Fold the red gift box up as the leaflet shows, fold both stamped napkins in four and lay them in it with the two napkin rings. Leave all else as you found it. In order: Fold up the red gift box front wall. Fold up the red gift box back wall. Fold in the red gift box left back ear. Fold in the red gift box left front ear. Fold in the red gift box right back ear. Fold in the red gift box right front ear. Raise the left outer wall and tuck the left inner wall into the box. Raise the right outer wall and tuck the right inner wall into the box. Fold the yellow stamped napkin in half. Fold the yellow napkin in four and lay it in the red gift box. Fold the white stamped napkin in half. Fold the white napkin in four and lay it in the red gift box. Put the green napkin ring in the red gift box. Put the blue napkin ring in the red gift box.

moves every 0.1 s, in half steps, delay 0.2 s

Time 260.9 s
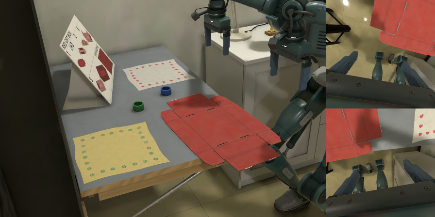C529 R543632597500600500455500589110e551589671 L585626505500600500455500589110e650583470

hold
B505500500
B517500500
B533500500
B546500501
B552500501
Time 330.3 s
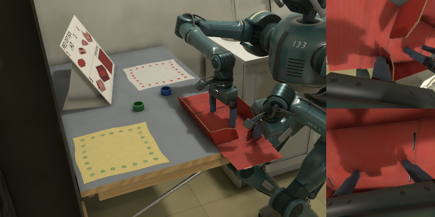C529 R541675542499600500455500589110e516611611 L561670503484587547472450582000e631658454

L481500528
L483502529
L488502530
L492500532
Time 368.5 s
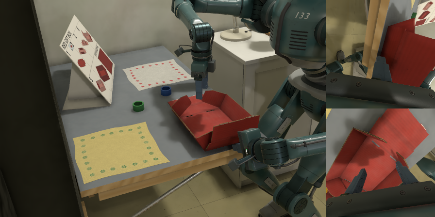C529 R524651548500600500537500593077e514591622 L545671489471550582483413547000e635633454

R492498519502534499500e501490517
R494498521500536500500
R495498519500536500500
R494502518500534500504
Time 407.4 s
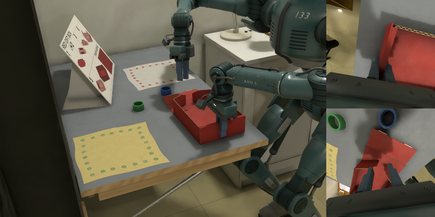C529 R509653582498595470547528584035e526598671 L537673510500600500464500593009e595610463

R493498516484470505503
R493498516484470505500
R494498515484468505500 L500502500503500500500
R494498515484468505500 L500502500504500502500
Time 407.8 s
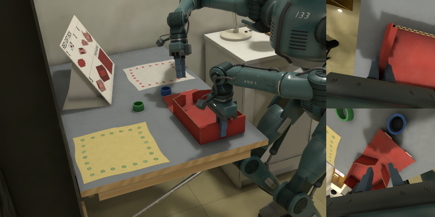C529 R507652585503591458525540588038e532600678 L537673510500600500464500593009e595610463

R493498516485470507500 L500502500504500502500
R492498519485470507500 L500500500506500501500
R492498522484470505503 L500500500506500501500
R493500523484468505500 L500500500506500501500
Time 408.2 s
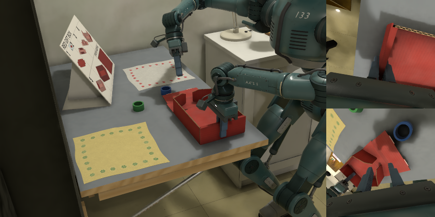C529 R506652589510586449502551586038e536602682 L537673510498600503464497593009e597611462

R493504523484468505500 L500502500507500502500
R495508519484468505500 L502502499507500502500
R495512517484470505500 L502502499506500501500
R497518513480480501500 L500500500506500501500
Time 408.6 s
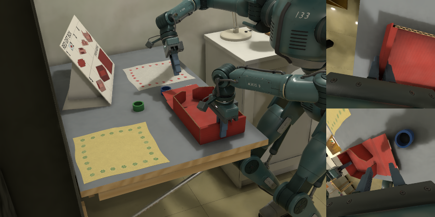C529 R505652594520579442481561577041e538603685 L537673510496600507464492593009e599611461

R499520508476490496500 L500500500506500501500
R498522507481496495500
R497520505487500497500 L500502500503500500500
R497512503493502498500
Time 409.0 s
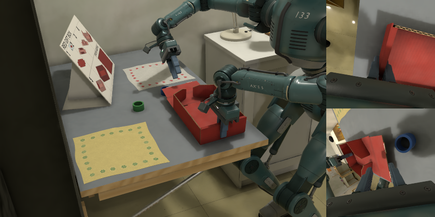C529 R504656596526570434474571565041e540605686 L537673510496599510464489593009e600612460

hold
R500500500
hold
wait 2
R502500499
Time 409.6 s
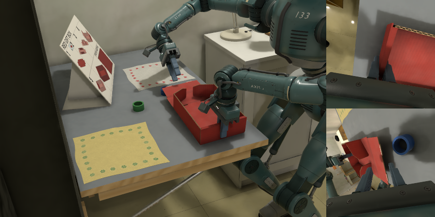C529 R504658596527567431475574562041e540606686 L537673510495599511465488593009e600612460

hold
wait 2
R502504496 L500500500500500500504
R502508493
R506514488
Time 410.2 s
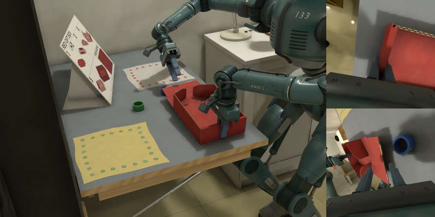C529 R504658596527567431475574562041e540606686 L537673510495599510465489593009e600612460

R507518484500498500497e488498492 L500500500
R509524480
R508524478500500500496
R509524480
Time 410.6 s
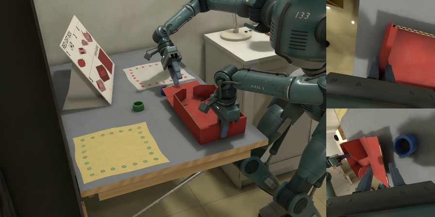C529 R505662592528567431475574562038e538606684 L537673510495599510465489593009e600612460

R508520481
R504516486
R504512492500500500495
R502506496
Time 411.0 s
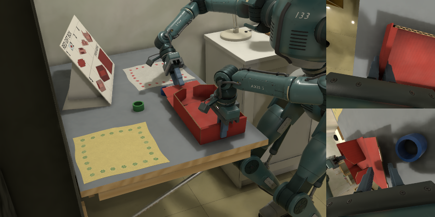C529 R507666588528567431475574562037e536607682 L537673510495599510465489593009e600612460

R502502496500500500495
R500502497 L500500500499500498500
R500504497500500500495
R500504497 L500500500499500498500
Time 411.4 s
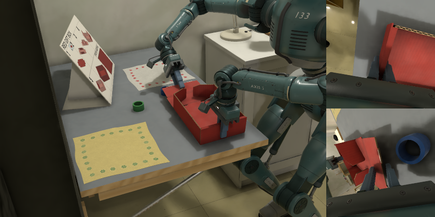C529 R507667588528567431475574562027e535608682 L537673510495599510464489593009e600612460

R502502496500500500495 L500502500496500498500
R503502497 L501502502496500498500
R503504497500500500495 L500500503497500497500
R502504496 L500500503497500497500
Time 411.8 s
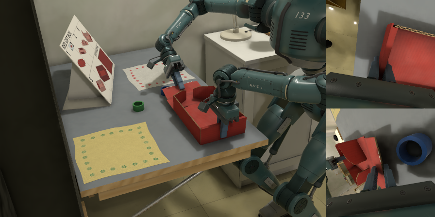C529 R508668587527567431475574562017e535608682 L537673509496600507464492593009e599612461

R500504497502500499496 L500500503499500498500
R502504496 L500500503499500498500
R502504496500500500497 L500500503497500497500
R502504496
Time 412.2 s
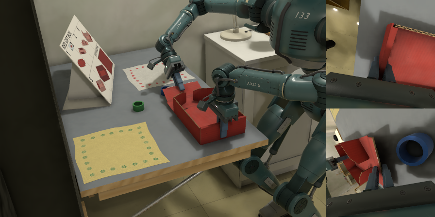C529 R508668587528567431476574563010e535608681 L537673510498600503464496593009e597611462

R500504497501500502497 L500502503499500498500
R502504496 L500502503499500498500
L500500500499500498500
R500502500
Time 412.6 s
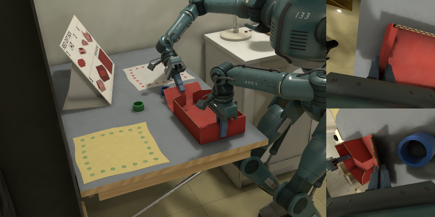C529 R508669586527567431476574562003e535608681 L537673510499600500464500593009e596611463

R500502500500500500497 L500500500
hold
hold
R500502500503500500504
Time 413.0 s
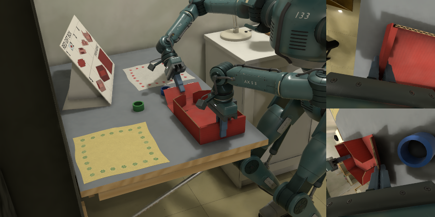C529 R508669586527566430476575562002e535608681 L537673510499600499464500593009e595611463

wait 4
L500500500502500499511
hold
hold
hold
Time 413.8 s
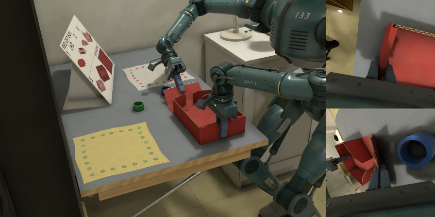C529 R508669586527567431476575562003e535608681 L537673510500600500464500593020e595611463

L500500500500500500510
L500498500
L500492500
L500486500
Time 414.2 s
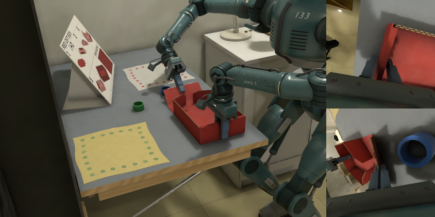C529 R508669586527567431476575562003e535608681 L537673510500600500464500593030e595611463

L500476500e500480497
L503460500
L504448502
L502444506
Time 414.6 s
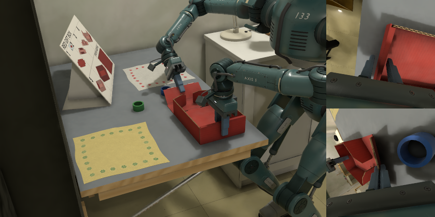C529 R508669586527567431476575562003e535609681 L537667510499600500464500593030e595607463

L497454515
L490470532
L488490533
L494506521
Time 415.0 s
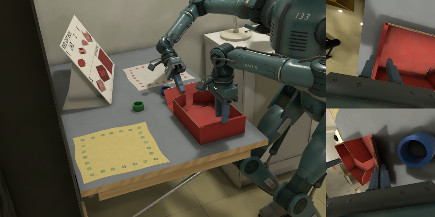C529 R508669586527567431476575562003e535609681 L537657514499600500464500593030e593603465

L496514508
L498516501
L500514500
L500512500
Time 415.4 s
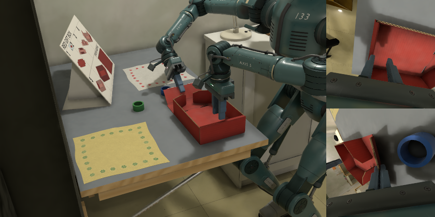C529 R508669586527567431476575562003e535609681 L536659517500600500464500593030e591604466

L500512500
L500516500
L500516500
L500518500
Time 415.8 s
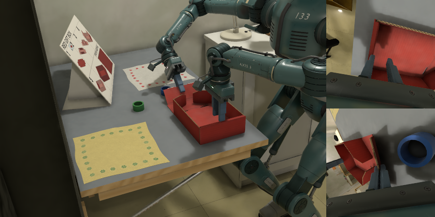C529 R508669586527567431476575562003e535609681 L536660517500600500464500593030e591604466

hold
hold
hold
hold
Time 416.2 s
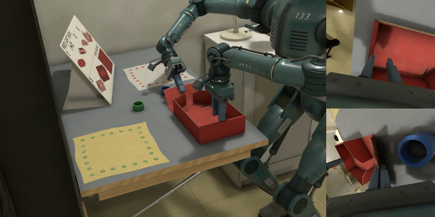C529 R508669586527567431476575562003e535609681 L535660517499600499464501593030e591604467

L500514497
L500510497
L500500500
L498490504503502500503
L496478514503512500503
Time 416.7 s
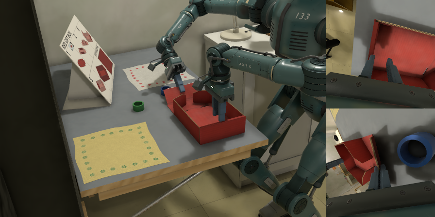C529 R508669586527567431476575562003e535609681 L536660517500600499464501593030e591604467

L492468522501526502503
L488470530501534502500
L486474534501534502500e476480525
Re497494497 L483484539501534504500
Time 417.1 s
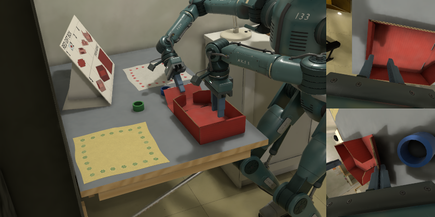C529 R508669586527567431476575562003e535609681 L534655520499600500477500597034e588602469

L483494542503536507500
L482502545505536509500
L482504545506534508500
L481502546506534511500
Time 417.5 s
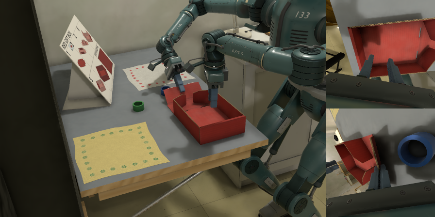C529 R508669586527567431476575562003e535608681 L531653529496600502503498600034e584600474

L482502545506534511503
L484502547505534509500
L482502545505534509500
L481502546506534508500
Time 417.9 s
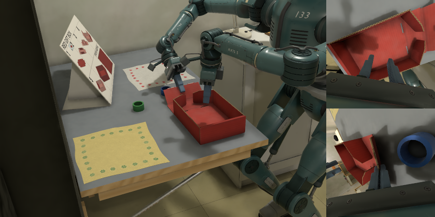C529 R508669586527567431476574562003e535608681 L527653539491599508529495596037e580602478

L481502546506534508500
L482502545505534509500
L484504547505534509500
L484502547506534511500
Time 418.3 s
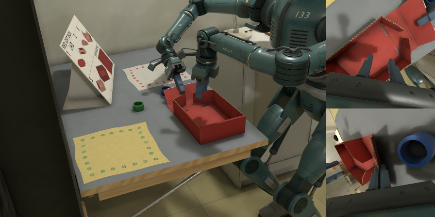C529 R508669586527567431476575562003e535608681 L523653549488598515553494584037e576604483

L482502545506536511500
L482502545505536509500
L484502547505534509503
L484502547505534509500
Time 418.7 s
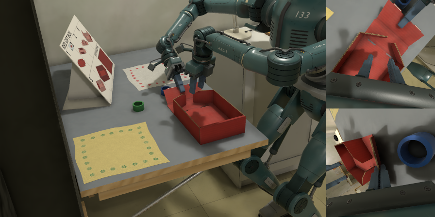C529 R508669586527567431476575562003e535608681 L519654559486597522574495567037e573607489

L485502545505534509500
L484508547506532508500
L484518544506528508500
L486534534504518505500
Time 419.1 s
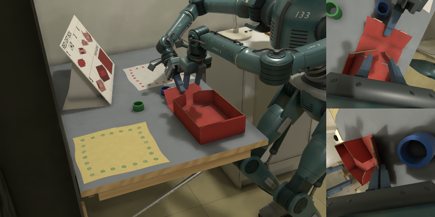C529 R508669586527567431476575562003e534608681 L515655569487595529589499546040e570609497

L490546523e493518523
L496550511
L500544500
L504538486496498498500
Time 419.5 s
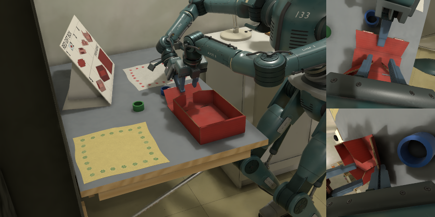C529 R508669586528567431476575562003e535609681 L513663575488594532594500535040e569614501

L510530477490500498500
L512524470489500496500
L514520466489500496500
L512516464489500496500
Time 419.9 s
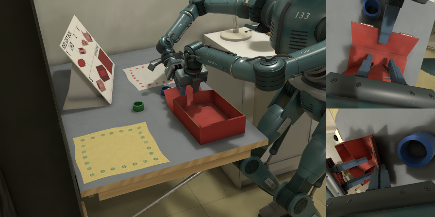C529 R508669586527567431476575562003e535608681 L514670572489595528593500535040e570616500

L512512467489500496500
L512510470489500496500
L510508471492500496500
L508506475493500498500
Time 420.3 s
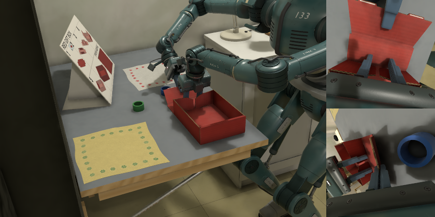C529 R508669586527567431476575562003e535608681 L517673565492598520593500536040e571615497

L506506479493500498500
L504508486
L502508493
L500506497
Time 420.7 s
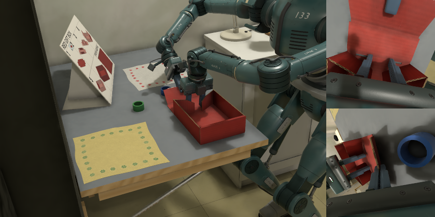C529 R508669586528567431476575562003e535608681 L519675560494599515593500536040e571615495

L500504500
Le497494503
hold
L500502500
